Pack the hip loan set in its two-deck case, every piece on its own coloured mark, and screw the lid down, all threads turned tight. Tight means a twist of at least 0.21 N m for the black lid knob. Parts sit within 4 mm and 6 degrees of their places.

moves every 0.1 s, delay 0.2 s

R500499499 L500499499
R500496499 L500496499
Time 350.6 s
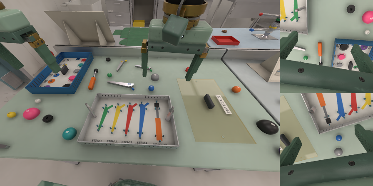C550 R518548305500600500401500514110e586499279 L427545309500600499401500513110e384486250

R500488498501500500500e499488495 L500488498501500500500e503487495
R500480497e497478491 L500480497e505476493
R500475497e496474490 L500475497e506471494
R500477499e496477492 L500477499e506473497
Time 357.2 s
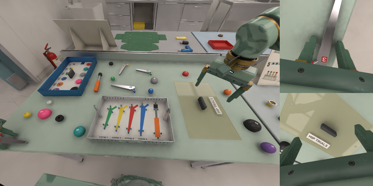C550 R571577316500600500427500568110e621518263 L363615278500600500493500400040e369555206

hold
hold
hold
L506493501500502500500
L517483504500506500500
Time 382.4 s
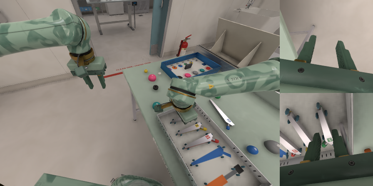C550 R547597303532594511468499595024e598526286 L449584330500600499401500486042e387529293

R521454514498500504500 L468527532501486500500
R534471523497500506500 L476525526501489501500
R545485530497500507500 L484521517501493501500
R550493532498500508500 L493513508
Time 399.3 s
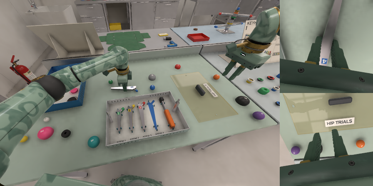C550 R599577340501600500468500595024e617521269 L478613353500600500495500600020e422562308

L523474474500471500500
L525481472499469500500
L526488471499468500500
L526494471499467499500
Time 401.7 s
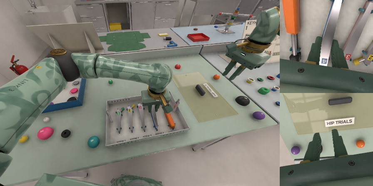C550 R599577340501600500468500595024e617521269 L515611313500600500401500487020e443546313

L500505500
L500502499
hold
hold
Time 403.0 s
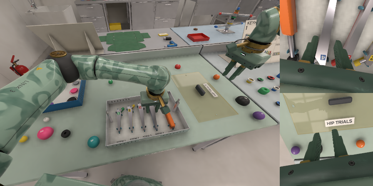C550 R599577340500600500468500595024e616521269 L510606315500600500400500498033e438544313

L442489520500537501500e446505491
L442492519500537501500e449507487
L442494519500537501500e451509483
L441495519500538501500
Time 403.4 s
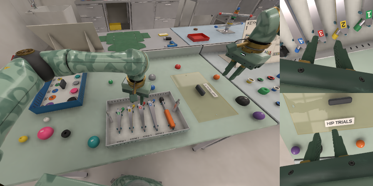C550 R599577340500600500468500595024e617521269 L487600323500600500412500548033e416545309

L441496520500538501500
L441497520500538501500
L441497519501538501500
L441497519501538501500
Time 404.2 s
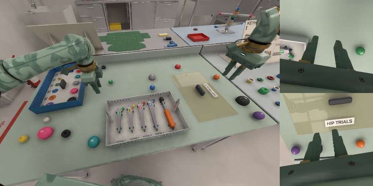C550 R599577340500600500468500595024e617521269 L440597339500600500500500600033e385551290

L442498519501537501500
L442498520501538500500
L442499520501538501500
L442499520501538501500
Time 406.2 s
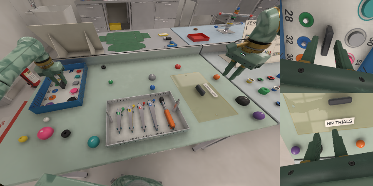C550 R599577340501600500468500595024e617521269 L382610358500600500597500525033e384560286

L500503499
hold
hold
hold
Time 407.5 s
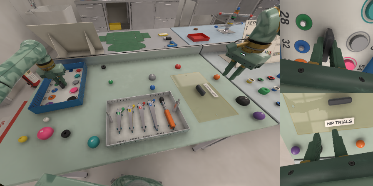C550 R599577340501600500468500595024e617520269 L384608357500600500596500528014e382558284

L547473479500485499500
L547475479500485499500
L547475478500485499500
L547475478500485499500
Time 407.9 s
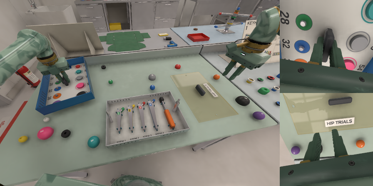C550 R599577340501600500468500595024e617521269 L402597349499600501587501549014e378553281

L547475479500485499500
L547475479500485499500
L548476479500485499500
L549480478499484498500
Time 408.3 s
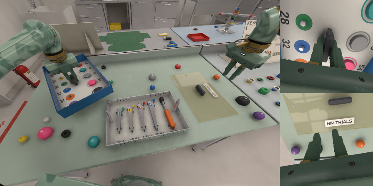C550 R599577340501600500468500595024e617521269 L424586339499600501571500571014e380548285

L550487477499484499500
L551493477500484499500
L552495477500484499500
L551496476500483499500
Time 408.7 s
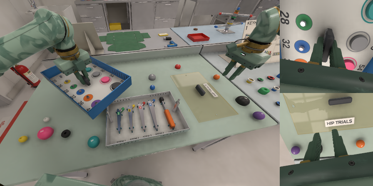C550 R599577340501600500468500595024e617521269 L442581332499600500553501585014e386542292

L551496476500483499500
L551496477500484499500e534492523
L551496477500484499500
L551496477500483499500
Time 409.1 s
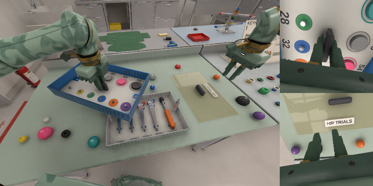C550 R599577340501600500468500595024e617521269 L467581321499600500525500597014e399538302

L551496476500484499500
L551496476500484499500
L551496477500483500500
L546497479500485500500e546489509
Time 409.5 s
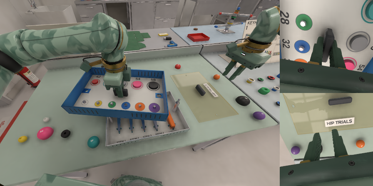C550 R599577340501600500468500595024e617520269 L486580312499600500502500600014e417531310

L537499483500489499500
L524500489500493499500
L510498495501497499500
hold
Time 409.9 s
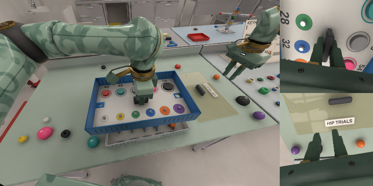C550 R599577340501600500468500595024e616520269 L504581304499600499480501598014e433528312

hold
hold
L500505501
L500511503500501501500
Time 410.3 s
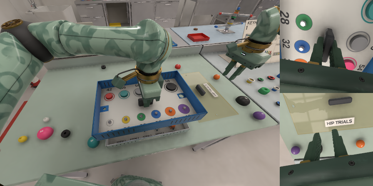C550 R599577340501600500468500595024e617520269 L505580304500600500480500598014e433528312

L500510502
L500505500
L500504499
L499505499
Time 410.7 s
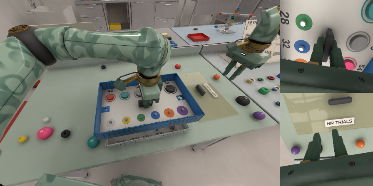C550 R599577340501600500468500595024e617520269 L505585305499600499481500598014e434531313

L499507499
L500508500
L500510499
L500511499
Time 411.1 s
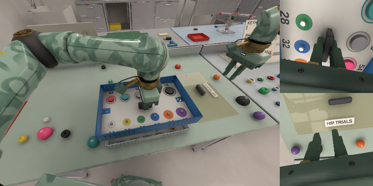C550 R599577340501600500468500595024e617520269 L505589305499600499481500598014e434534313

L500514499
L500517499
L499517499
L499515500
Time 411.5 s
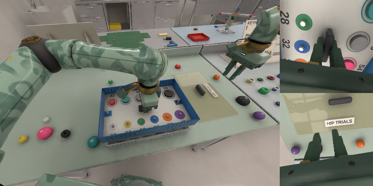C550 R599577340501600500468500595024e617520269 L505595305499600499480500598014e434539313

L500511500e500514499
L500507499e500511499
L500504499e500505499
L500502500e499502500
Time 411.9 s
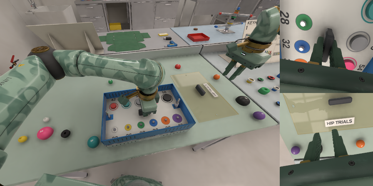C550 R599577340501600500468500595024e617520269 L505602305499600499480500598014e434545313

hold
L499499499
hold
hold
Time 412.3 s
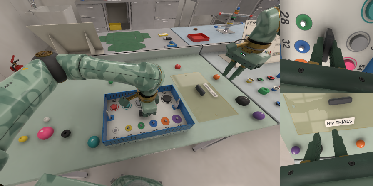C550 R599577340501600500468500595024e616521269 L505603305499600500480500598014e434546313

L500498499
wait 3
L500499499500500500530
hold
hold
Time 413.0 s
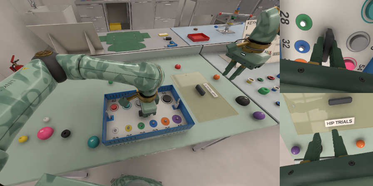C550 R599577340501600500468500595024e617521269 L505603305499600500480500598042e434546313

L499500500
L499499500
L499487500
L498471501
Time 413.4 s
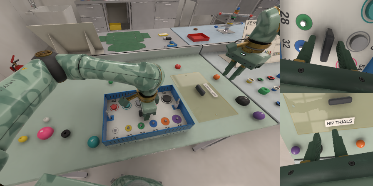C550 R599577340501600500468500595024e617521269 L505603305499600500480500598044e434546313

L488466513500501500500
L475470528500503500500
L466480540500505500500
L462489545500506500500
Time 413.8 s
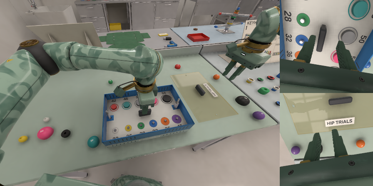C550 R599577340500600500468500595024e616521269 L500591311499600500482500598044e427537313

L460496546500506500500e469510492
L460499546501505500500e474512492
L459502547501505500500e479512493
L460505547501505500500
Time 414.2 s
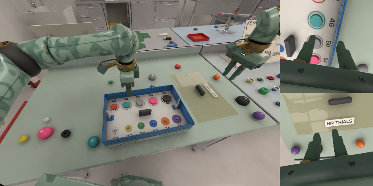C550 R599577340501600500468500595024e617521269 L483588331500600499491501600044e414540309

L461512545501505500500
L462520544501505501500
L463524544501505501500
L464525543501505500500
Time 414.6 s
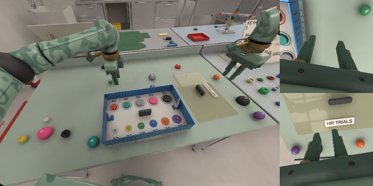C550 R599577340501600500468500595024e617521269 L464594353500600499500501600044e409546307

L471524535501505500500
L479522524
L489515513502501501500
hold
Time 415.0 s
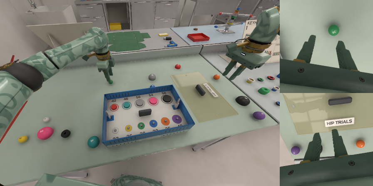C550 R599577340501600500468500595024e617520269 L453603365500600499505501600044e411552307

hold
hold
L500500500500500500500
hold
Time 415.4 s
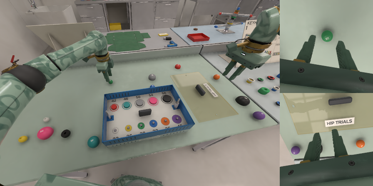C550 R599577340501600500468500595024e617520269 L452605367500600500506500600044e411553307

L501504500
L501515500
L501522501500501499500
L500520501
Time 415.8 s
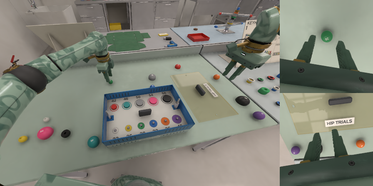C550 R599577340501600500468500595024e617521269 L452609367500600500506500600044e412555307

L500514500
L500508500
L500504500
hold
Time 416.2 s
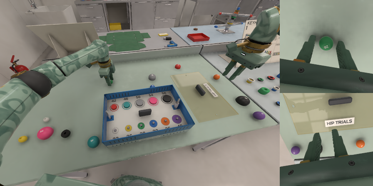C550 R599577340501600500468500595024e617520269 L452615367500600500507500600044e413558306

L500500499
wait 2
L500500499500500500460
L500500499500500500460
L500500500500500500467
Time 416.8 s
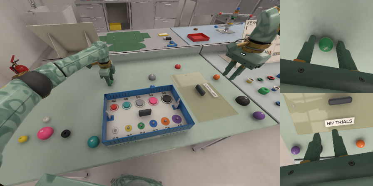C550 R599577340501600500468500595024e617521269 L452615367500600500507500600032e413559306

hold
L502494496
L507481488
L514469478
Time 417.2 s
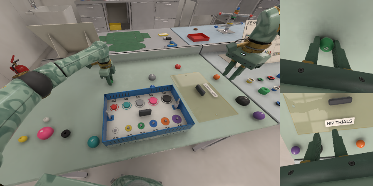C550 R599577340501600500468500595024e617520269 L453614366500600500507500600026e413558306

L521463465
L527461457
L529460453
L530464451
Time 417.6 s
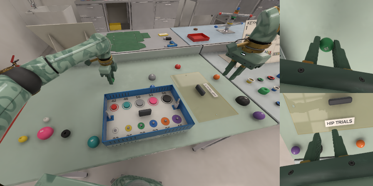C550 R599577340501600500468500595024e617520269 L461600354500600501507499600026e407552305

L532473449
L534484446
L535493444
L535499443499499500500
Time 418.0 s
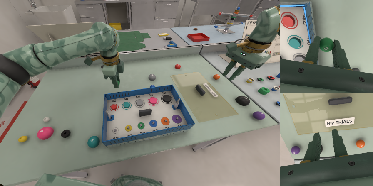C550 R599577340501600500468500595024e617521269 L475589332500600501507499600026e407542306

L536502443
L536504443499500500500
L536505443e540496510
L532509448499500500500e541502508
